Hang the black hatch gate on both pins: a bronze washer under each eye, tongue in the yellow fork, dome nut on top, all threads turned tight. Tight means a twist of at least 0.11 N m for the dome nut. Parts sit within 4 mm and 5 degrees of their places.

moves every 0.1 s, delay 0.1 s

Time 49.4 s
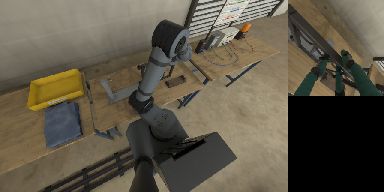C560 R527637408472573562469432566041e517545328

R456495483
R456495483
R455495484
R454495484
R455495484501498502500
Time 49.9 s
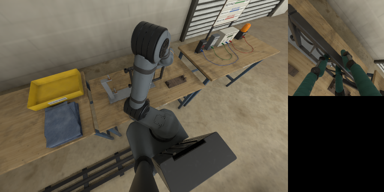C560 R502636399471573562468432566041e502541316

R456495486
R456496488
R460496490
R467495492
R477495494
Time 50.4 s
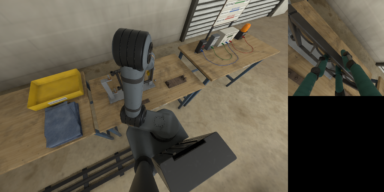C560 R478636392471573562468432565041e492540306

R486495497
R493495498
hold
R501496498501500501500
hold
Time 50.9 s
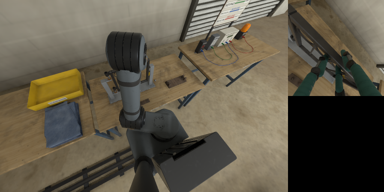C560 R470636391469573561468431565041e489540304

hold
R500495498
hold
R500495499
R500495501500500500500
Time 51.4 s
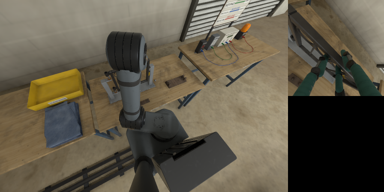C560 R470636391469573561468431565041e489540304

R499496503498500500500
R498496505498500500500
R496495508499500501500
R496494509500499501500
R496495510
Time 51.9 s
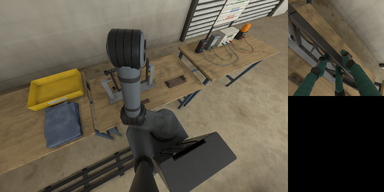C560 R469636394470576558467435568041e489540308

R496497511
R498500508
R499501503
R500500499
R501498497
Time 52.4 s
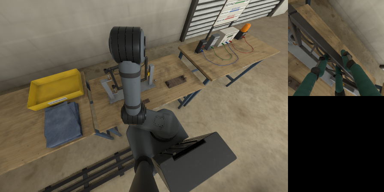C560 R467638400469576558467434568041e489542313

R501497497
R501496498
hold
hold
R501496497500501500500
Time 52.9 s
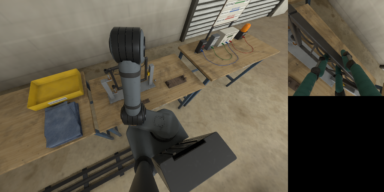C560 R466639400470576558467435568041e488542314

hold
R501496498500499501500
R501496498
R502499498
R502501497500501500500
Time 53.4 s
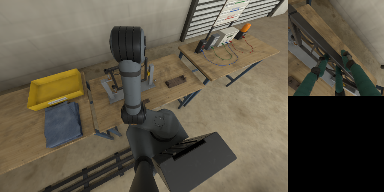C560 R466639400469576557467435569041e488542314

R501503496
R500505497499500500500
R501507498
R502508498
R501509497
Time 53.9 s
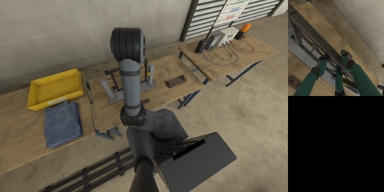C560 R467643400470577556467436570041e488544317

R500509496
R501510497
R501511497
R501511498
R501509497
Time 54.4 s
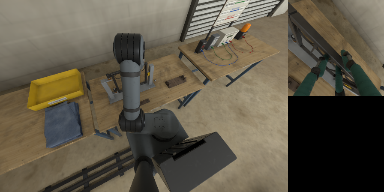C560 R467652400470577556466436569041e488549320

R501505497
R501501497
R501498498
hold
hold
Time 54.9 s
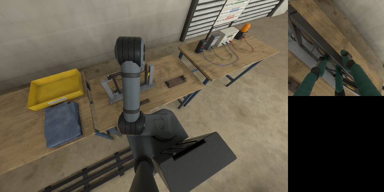C560 R467656400470577556467436570041e488552322

R499500499500500500518
hold
R500500498
R501502498500500499500
R501502499
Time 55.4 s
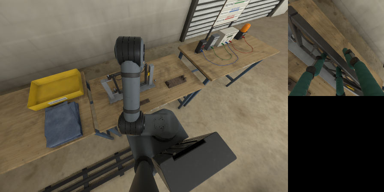C560 R466655400470577556467436569059e488552322

hold
R500500498
R501498497
R503493494
R506486490
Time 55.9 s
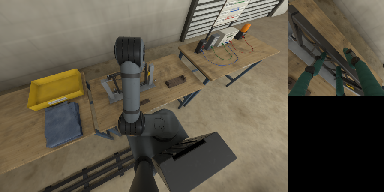C560 R467655399470577556466436569059e488552321

R510482485500500500479
R518482482500501500500
R526487481
R534498485500502500500
R540511490501503499500
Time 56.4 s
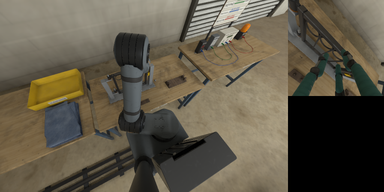C560 R477647391471576558467435569039e491545312

R543523496501503498500
R543531501501503498500
R542535506501504497500
R541537508501505497500
R539539510502505497500
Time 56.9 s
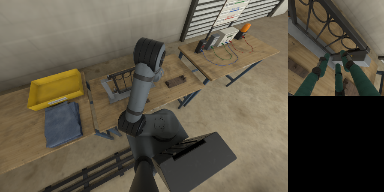C560 R499662391477576561469435569038e503552319

R537539512502504498500
R535539514503504499500
R534540516503504500500e530538526
R532540518504504501500e531541527
R530541521504503502500
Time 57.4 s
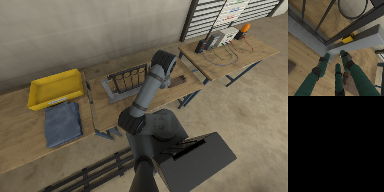C560 R519684399482573566474432568038e519572333

R526541523504502503500
R523540526505502503500
R518539530504502503500
R514538533503502503500
R509533533503502502500
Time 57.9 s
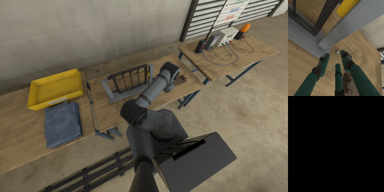C560 R531706414480567572480426564038e533598345

R504525530503502501500
R500516523502502500500
R498509515
R499504508
hold
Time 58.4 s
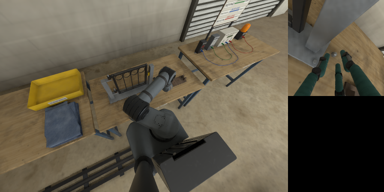C560 R532717426480564574483423562038e534615353

hold
hold
R500499500499498497489
R501499499498495494500
R501498499495491489500
R502496499493487485500
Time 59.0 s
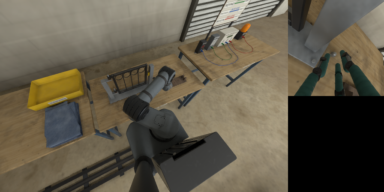C560 R533717426481566573477425562032e533614354

R502495500491482481500
R504495501490478479500
R503495503489476479500
R502496504488475480500
R500497506487474482500
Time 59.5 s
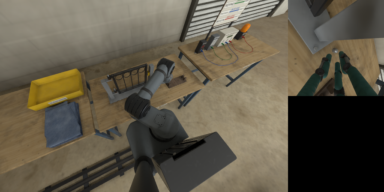C560 R534714426485582555433451555027e529602361

R499498507488473484500
R499500508489476488500
R498501507491479491500e506491531
R497501507491481492500e503494526
R494503508492481493500e503499524
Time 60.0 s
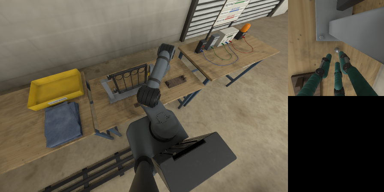C560 R534714429490594532406481526027e530593380

R494507509492480494500e501508518
R496511508492483496500
R497512507494488497500
R497512504497493498500
R498509502
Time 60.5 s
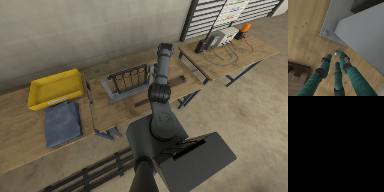C560 R532718434493599513400494493027e530598388

R499505501
hold
hold
hold
R500501500
R500501500500499500503
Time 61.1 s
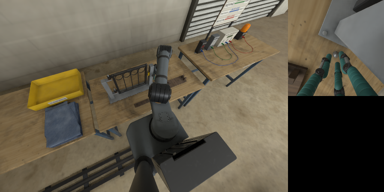C560 R531721435494599513401495491027e530601389

R500501501499497499500
R499501501498495498500
R499501502497491497500
R500502502495487497500
R500503502494486497500
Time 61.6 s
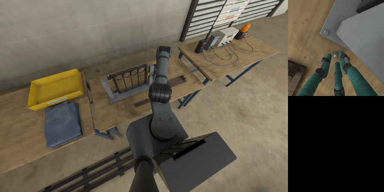C560 R531721435496599509402497482027e529603390

R500504502495487497500
R500507501496489497500
R499511501498493498500
R500513501499497499500
R500512500
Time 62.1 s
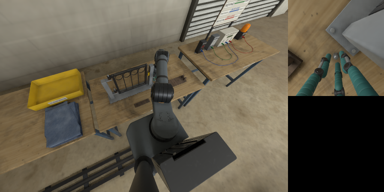C560 R531725436500600500408500462030e527613391

R500508500
R499504501
R500502500
R500501500
hold
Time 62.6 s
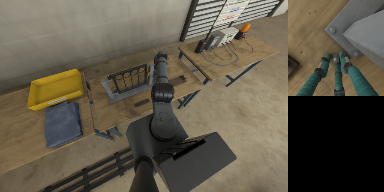C560 R531728436500600500408500461030e527617390

R500500500500500500480
hold
hold
hold
hold
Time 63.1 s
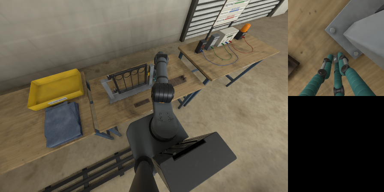C560 R531729436500600500408500461018e527617390

hold
hold
hold
R500499500
R500496500
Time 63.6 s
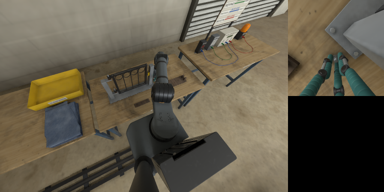C560 R531729436500600500408500461017e527617390

R500491500
R500485500
R500481500
R500480499
R500481500
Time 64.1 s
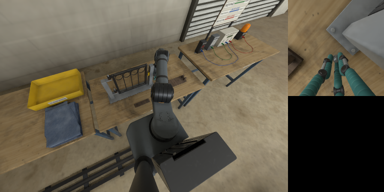C560 R531723436500600500408500461017e527611391

R500485500
R500492499
R500497500
hold
R500500500
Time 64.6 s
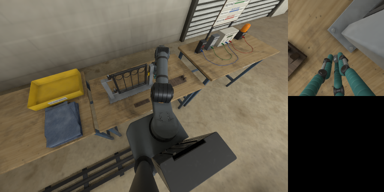C560 R531716436500600500408500461017e527605390

hold
hold
R502498495500498500500
R506495488501497500500
R511491478501495500500
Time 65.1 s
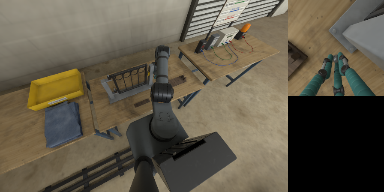C560 R531716435500600500408500460017e527604390

R514485470501492500500
R516477465502489500500
R517470462502487499500
R514463467503485498500
R511456475504483498500
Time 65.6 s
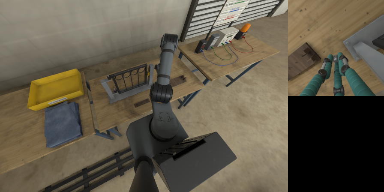C560 R540703418500600507418504443017e533582384

R506451485503483498500
R502449494503482498500
R498448502501482498500
R495447507499482498500
R493449513497482498500
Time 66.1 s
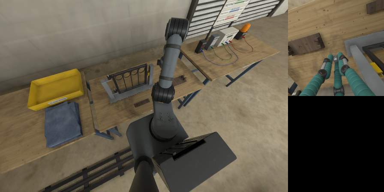C560 R542678413501599515439512422017e534558368

R491450517496481498500
R489451521494482499500
R487452524493483499500
R486457527494484499500
R485463530495485500500
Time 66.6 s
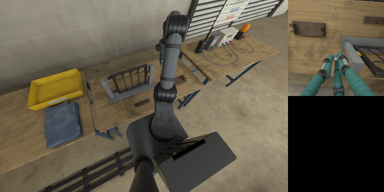C560 R536648424500600505472505404017e531553364

R485474529496487500500
R486484526497489500500
R489494519499492501500
R493501512500496501500
R497502505500498500500
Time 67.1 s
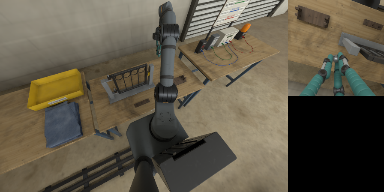C560 R529638436500600500492500400017e528567376

hold
hold
hold
B500501500
B500504500
B500511500
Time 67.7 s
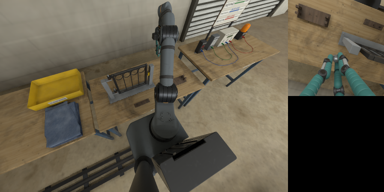C560 R529639437500600500493500400017e527569378

R499500500 B500520500
B500529500
B500537500
B500543500
B500550500
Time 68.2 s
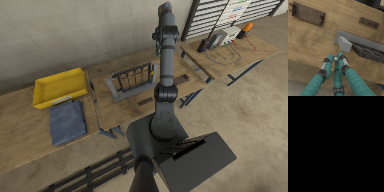C560 R529639437500600500493500400017e527569378

B500555500
B500559500
B500564500
B500566500
B500568499
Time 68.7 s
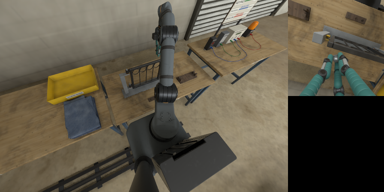C560 R529639437500600500493500400017e527569378

B500569499
B500568500
B500566500
B500564500
B500561500
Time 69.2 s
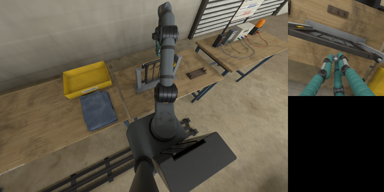C560 R529639437500600500493500400017e528569379

B500556500
B500550500
B500544500
B500537500
B500530500
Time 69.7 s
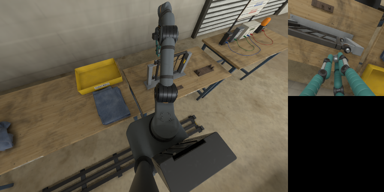C560 R529639437500600500493500400017e528569379

B500521500
B500512500
B500505500
hold
hold
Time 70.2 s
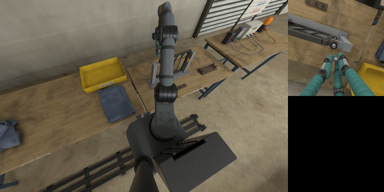C560 R529639437500600500493500400017e528569379

hold
hold
R503501497
R507502495
R511503492
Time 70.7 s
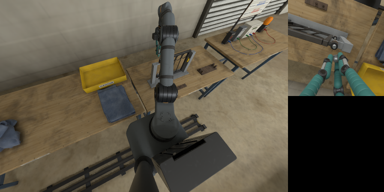C560 R529639436500600500493500400017e528569378

R512505490
R510506492
R505506496
R502506499
R501506500
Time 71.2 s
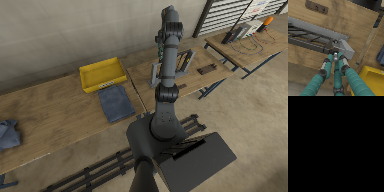C560 R534642433500600500493500400017e531564375

R501505500
R500504500500504500500
R500502500500523500500
R500500500500544500500
R500500500500553500500
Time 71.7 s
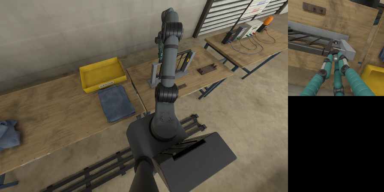C560 R535644433500600500479500402017e531564375

R500500500500554500500
R500500500500554500500
R500500500500554500500
R500500500500554500500
R500500500500554500500
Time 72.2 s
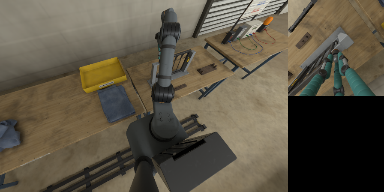C560 R535644433500600500405500468017e528564375

R500500500500554500500
R500500500500555500500
R500500500500554500500
R500500500500554500500
R500500500500554500500
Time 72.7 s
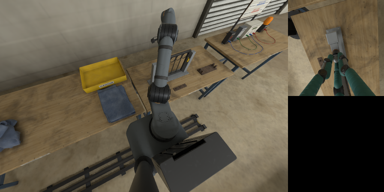C560 R535644433500600500425501566017e526566375

R500500500500555500500
R500500500500554500500
R500500500500555500500
R500500500500554500500
R500500500500554500500
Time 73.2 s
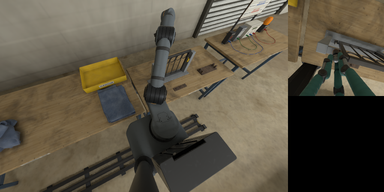C560 R535644433500600499518501598017e523569375

R500500500500555500500
R500500500500554500500e496511502
R500500500500554500500
R500500500500554500500
R500500500500554500500
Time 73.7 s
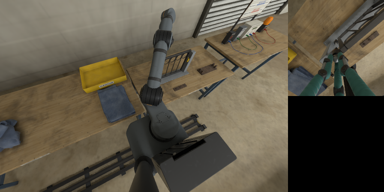C560 R535644433500600500594500533017e521574376

R500500500500550500500
R500500500500532500500
hold
hold
R500500500500500500500
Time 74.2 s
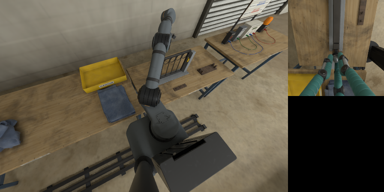C560 R535644433500600500594500465017e521577376

hold
R500500500500500500510
R500500500500500500509
hold
hold
R500500500500497500500
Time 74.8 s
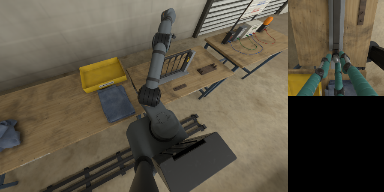C560 R535644433500600500594500465028e521577376

R500500500500478500500
R500500500500458500500
R500500500500450500500
R500500500500448500500
R500499501501448500500
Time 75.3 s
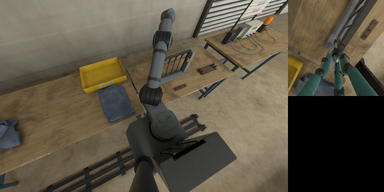C560 R535645433500600499596500527027e521574376

R500499500501447500500
R500500500500448500500
R500500500500448500500
R500500501500448500500
R500500500500448500500
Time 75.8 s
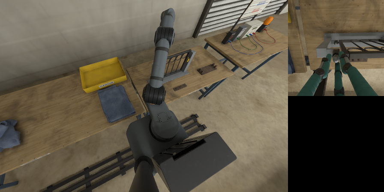C560 R535644433500600500529500596027e523570375

R500500500500448500500
R500499500500447501500
R500499500500447501500
R500500499500448500500
R500500500500448500500
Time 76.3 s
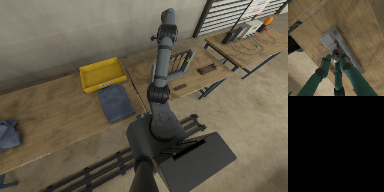C560 R535644433500600500435500576027e525567375

R500500500500448500500
R500500500500449500500
R500500500500449500500
R500500500500448500500
R500500500500448500500
